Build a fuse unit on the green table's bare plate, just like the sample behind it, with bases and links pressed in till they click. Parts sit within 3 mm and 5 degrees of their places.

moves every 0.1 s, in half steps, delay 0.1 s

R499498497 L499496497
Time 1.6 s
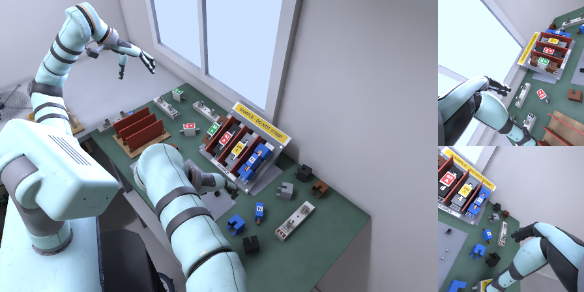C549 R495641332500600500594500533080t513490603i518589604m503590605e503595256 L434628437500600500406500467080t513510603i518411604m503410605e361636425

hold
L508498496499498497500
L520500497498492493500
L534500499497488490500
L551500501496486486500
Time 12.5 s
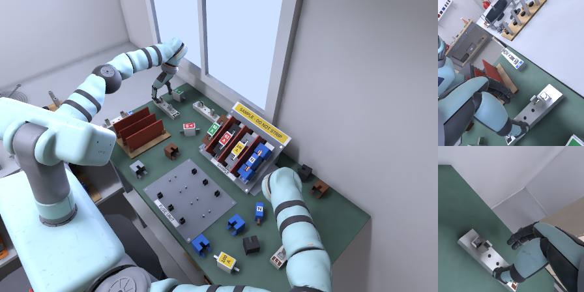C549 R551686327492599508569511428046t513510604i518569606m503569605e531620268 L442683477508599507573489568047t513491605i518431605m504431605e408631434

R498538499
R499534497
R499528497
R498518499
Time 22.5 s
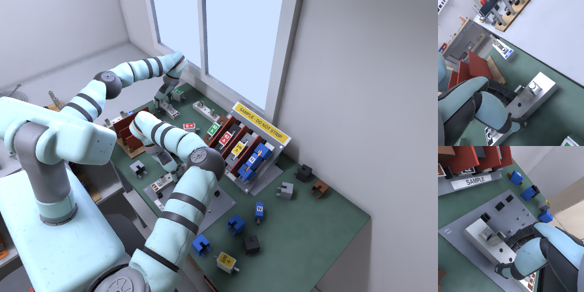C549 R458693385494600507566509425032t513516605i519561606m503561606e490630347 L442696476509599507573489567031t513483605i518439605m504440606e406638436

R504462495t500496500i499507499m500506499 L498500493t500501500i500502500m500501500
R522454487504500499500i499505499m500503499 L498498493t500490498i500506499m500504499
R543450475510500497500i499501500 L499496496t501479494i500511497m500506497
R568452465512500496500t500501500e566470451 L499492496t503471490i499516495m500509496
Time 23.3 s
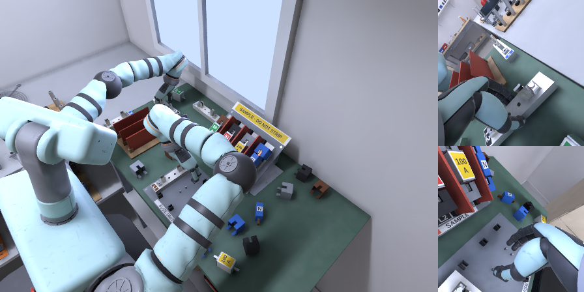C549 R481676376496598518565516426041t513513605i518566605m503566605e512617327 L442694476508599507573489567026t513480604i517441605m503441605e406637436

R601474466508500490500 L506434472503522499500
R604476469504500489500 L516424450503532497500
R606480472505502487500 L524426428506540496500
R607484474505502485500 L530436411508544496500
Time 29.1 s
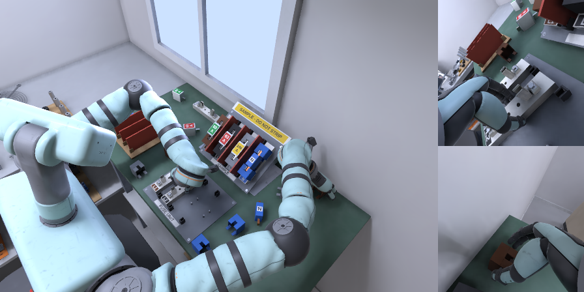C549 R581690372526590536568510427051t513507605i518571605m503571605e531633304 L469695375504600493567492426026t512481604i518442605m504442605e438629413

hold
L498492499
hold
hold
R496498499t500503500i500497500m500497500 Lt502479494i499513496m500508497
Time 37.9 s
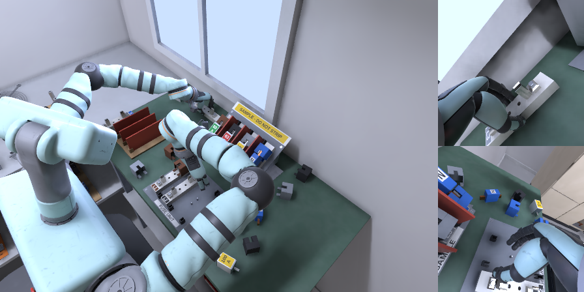C549 R489679371505595529525527407045t513510604i518567605m503568605e522625319 L484692467508599508428512432026t513481604i517442605m503441605e391629438

R574496424486552527500 L467426454499482497500
R571496425486552522500 L454428433499472496500
R567496426485556518500e533526418 L448436420498466495500
R562496428485558514500 L450446412498464495500
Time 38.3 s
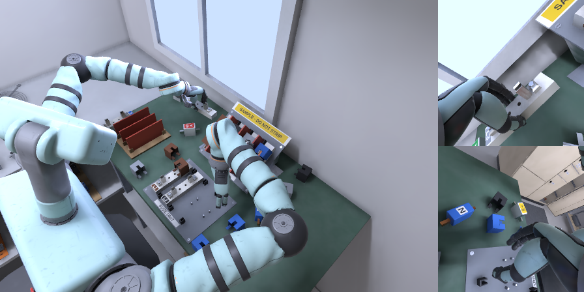C549 R505679355496598520482519404045t513510604i518567605m503568605e532630298 L477678456511599509440514421026t513481605i517442605m503441605e383620436

R557498429484560509500 L454456407497462497500
R553498434485562505500 L458464402495462496500
R545496440491562501500 L464472398495460496500
R537496443494564500500 L469476396494458498500
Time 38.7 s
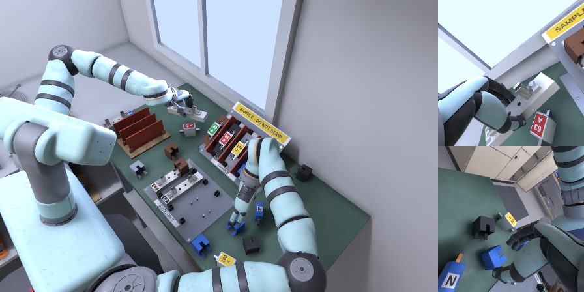C549 R518678340497599512439507421045t513510604i518567605m503568605e535634281 L467670436512599510465513407026t513481605i517442605m503442605e385612433

R527498448497564501500 L477482392496458501500
R519500454502562501500 L484488388495458502500
R509500463505556504500 L491496387494456504500
R501502473506546506500 L498502387494454504500
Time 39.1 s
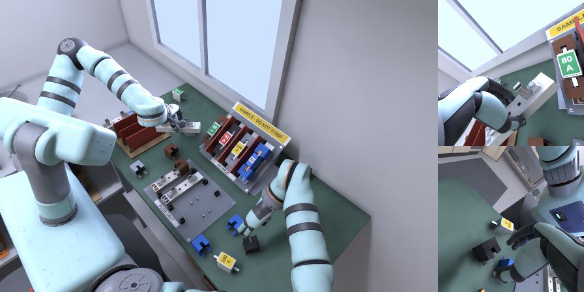C549 R524679329502599512409506459045t513510604i518567605m503568605e534639263 L463667413510599510496510401026t513481605i517442605m503442605e403604426

R491512482503528510500 L508508388494454504500
R484518490502514511500 L515514391496454505500
R489512496 L525522394495456507500
R494502498499500502500 L532528397497458508500e602526417
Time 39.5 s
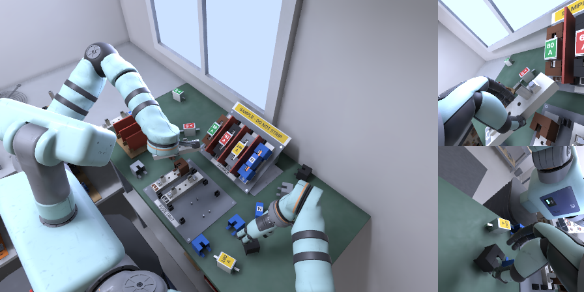C549 R522682326497599515403501477045t513510604i518567605m503568605e533641257 L467671386502600509534508406026t513481605i517442605m503442605e428605411

L537538403499458508500e595538413
L540546410500458506500e582550419
L539550427501464504500e567552426
L532554446499472504500e548552443
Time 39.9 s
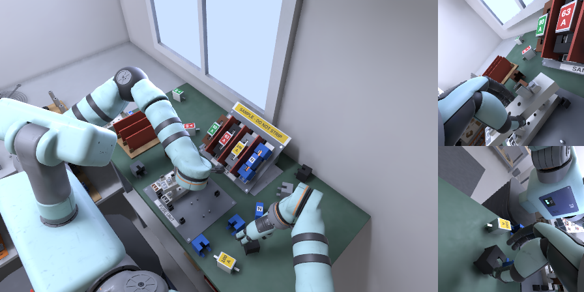C549 R522682325497599514403500477045t513510604i518567605m503568605e533641257 L475681367494599509560511421026t513481605i517442605m503442605e445614393

L522550468499482502500
L512538483500490500500
L503522492
hold
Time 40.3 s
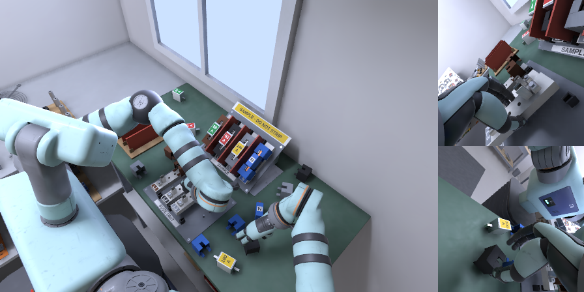C549 R522682326497599514403500477045t513510604i518567605m503568605e533642257 L479690363491599509567512427026t513481605i517442605m503442605e450622388

hold
hold
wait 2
R495496502 L495496502
hold
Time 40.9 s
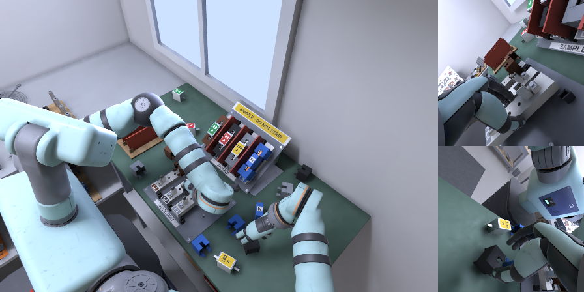C549 R522682326497599514403500477045t513510604i518567605m503568605e533642257 L479690363492599509567512427026t513481605i517442605m503442605e450622388

R495498502
R496498501 L497496501
hold
hold
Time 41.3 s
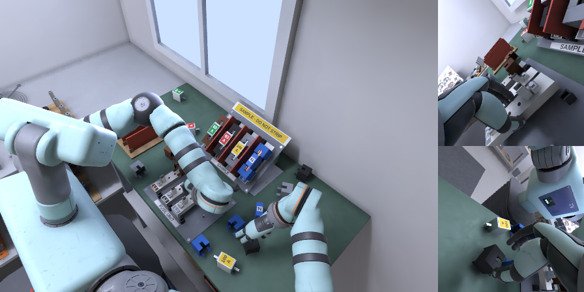C549 R522682326497599514403500477045t513510604i518567605m503568605e533642257 L479690363492599509567512426026t513481605i517442605m503442605e450622388

L495496502499500497500
L494498504498500495500
L494502504498500495500
L495506502
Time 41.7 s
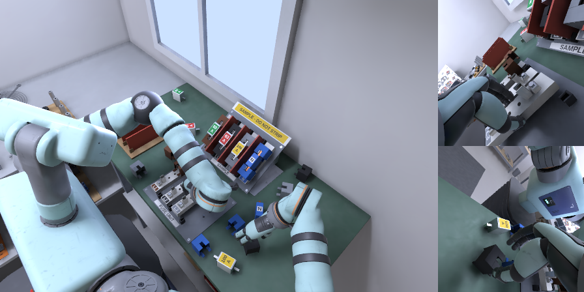C549 R522682326497599514403500477045t513510604i518567605m503568605e533642257 L479691364494600507567509426026t513481605i517442605m503442605e450623391

L496506499
L498508499
L498510499
L496510501
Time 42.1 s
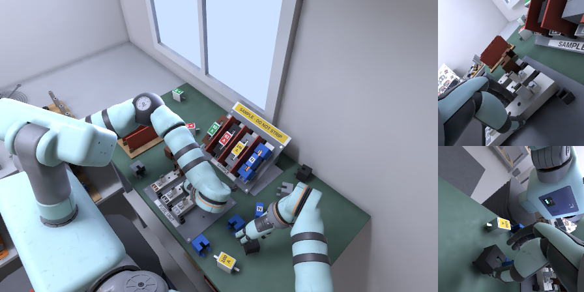C549 R522682326497599514403500477045t513510604i518567605m503568605e533642257 L479693364494600507567509426026t513481605i517442605m503442605e450625391

L496508501
L497504501
L498500499
hold
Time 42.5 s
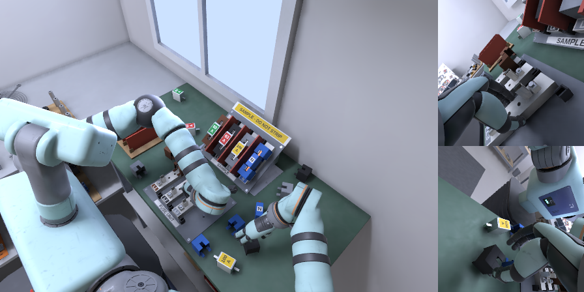C549 R522682326497599514403500477045t513510604i518567605m503568605e533642257 L479695364494600507567509426026t512481604i517442605m503442605e450626391

L497500501
hold
Rt499498500i500503500m500503500
R496508501t499497500i500504500m500504500 L497506501
R494518498 L496512501
R494524498 L497516501
